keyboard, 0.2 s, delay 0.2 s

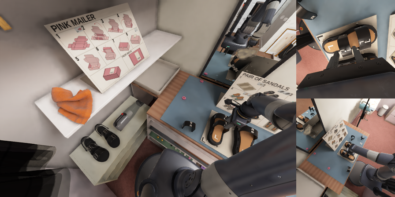R 477 570 232, 0 100 0, 59 0 81, 44. Base. Camera 707, 0 81 59, 100 0 0

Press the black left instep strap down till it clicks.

> x26
